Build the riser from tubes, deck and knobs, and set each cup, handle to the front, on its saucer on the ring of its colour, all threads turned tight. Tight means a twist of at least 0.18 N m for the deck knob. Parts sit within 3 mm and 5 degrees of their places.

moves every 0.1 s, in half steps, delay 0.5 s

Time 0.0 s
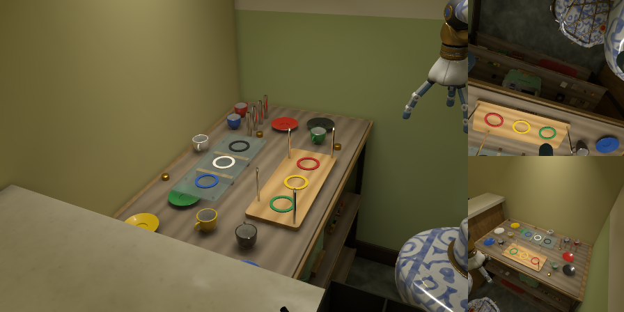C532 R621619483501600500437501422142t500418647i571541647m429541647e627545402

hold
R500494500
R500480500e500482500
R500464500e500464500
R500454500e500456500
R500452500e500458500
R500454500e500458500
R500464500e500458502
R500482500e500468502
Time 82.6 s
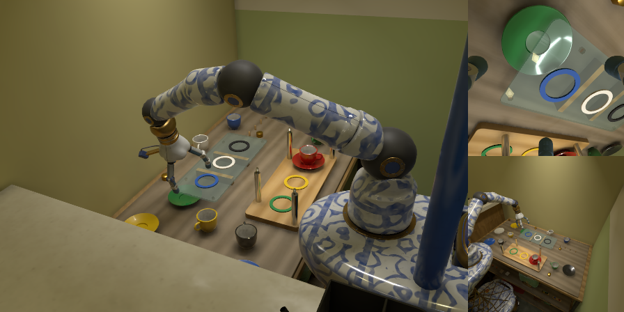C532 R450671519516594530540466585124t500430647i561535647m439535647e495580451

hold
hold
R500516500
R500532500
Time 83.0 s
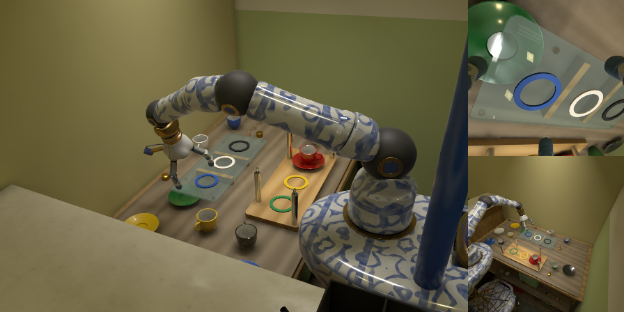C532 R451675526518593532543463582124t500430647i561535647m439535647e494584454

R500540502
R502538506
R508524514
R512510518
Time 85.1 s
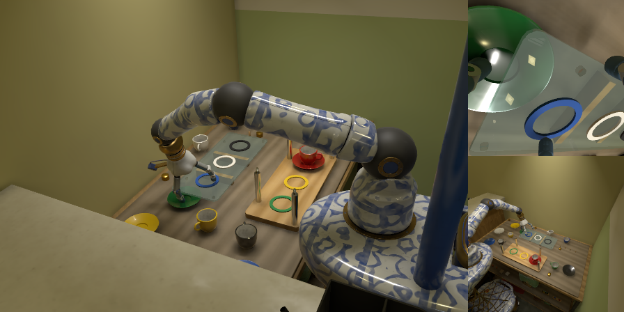C532 R451688523516593532544464582122t500433647i561535647m439535647e492590452

R492502466t500492499
R496504480t500492498
R498504490t500492498
hold
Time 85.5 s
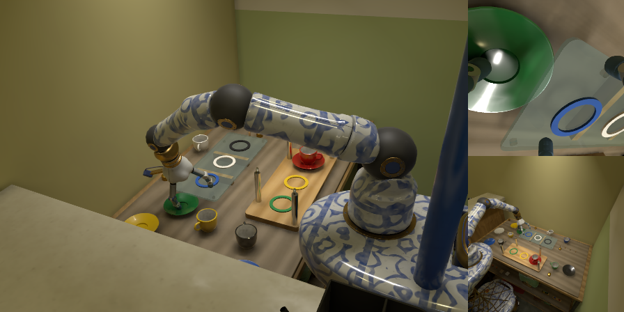C532 R449688514517593532544464582122t500433647i561535647m439535647e491588447

Rt500491498
hold
R500500498t500491498
R500486498t500491498
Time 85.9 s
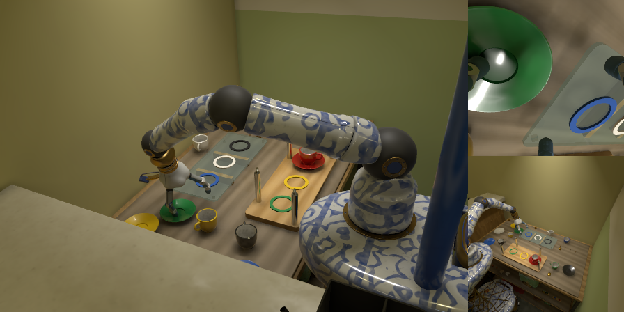C532 R448688509517593532544464582123t500432647i561535647m439535647e491588444

R498470498
R498460498494498504500t500501500
R496460494484496508500t500506502
R492474486478496510500t500507502
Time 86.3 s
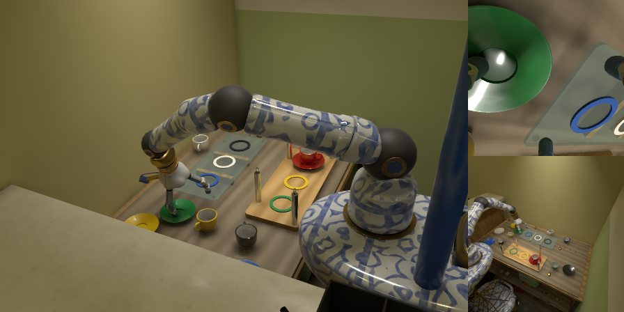C532 R448688509517593532544464582124t500430647i561535647m439535647e491587444

R486490476474496510500
R484502474474494512500
R486510476474494514500
R488514478478496512500
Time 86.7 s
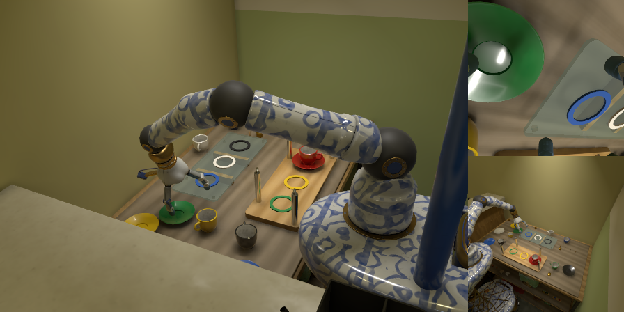C532 R447682508515595529544467584129t500423645i561535647m439535647e493581445

R490514484482496508500
R494508490490498506500
hold
hold
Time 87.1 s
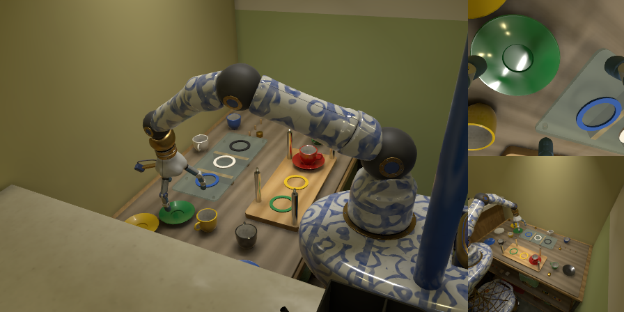C532 R444680503506599512542487590125t500429647i561535647m439535647e497578453

hold
R498514496
R498530492
R498544492500498500500
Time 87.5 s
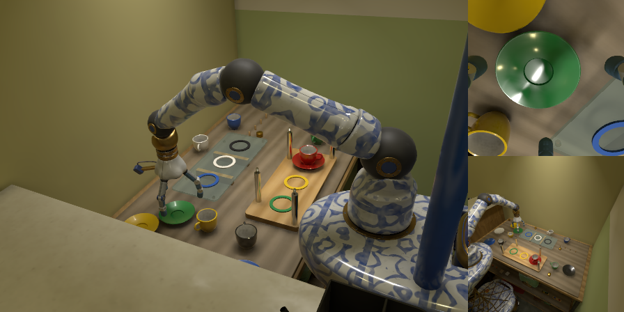C532 R442683499500600501540499592125t500429647i561535647m439535647e497578456

R498548494t500501500i498499500m502499500
R500540498t500507500i493496500m507496500
R500526500500500500500t500510500i490494500m510494500
R500514500t500510500i490494500m510494500
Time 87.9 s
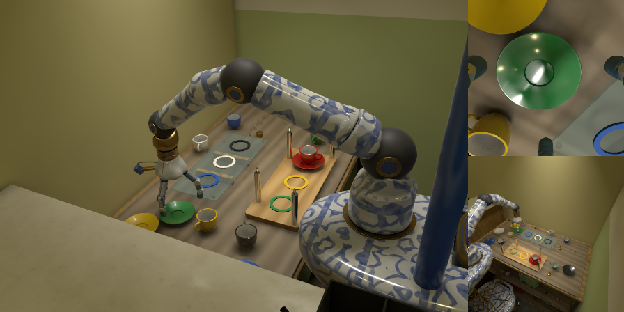C532 R442685499500600501540499591125t500429647i561535647m439535647e497579456

Rt500507500i490494500m510494500
Rt500496500i499499500m501500500
Rt500495500i499500500m501500500
hold
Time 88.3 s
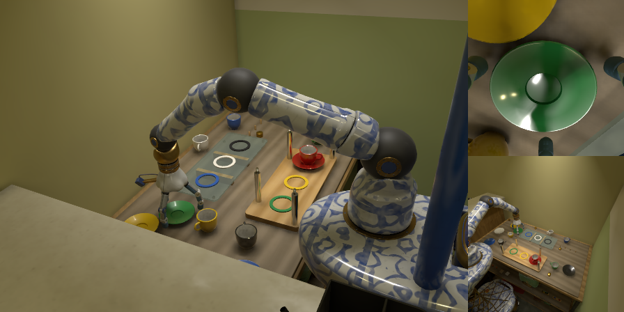C532 R442694498500600501540499592117t500433647i557533647m443533647e495585457

Rt500503500i495497500m505497500
Rt500505500i494497500m506497500
Rt500505500m506497500
hold
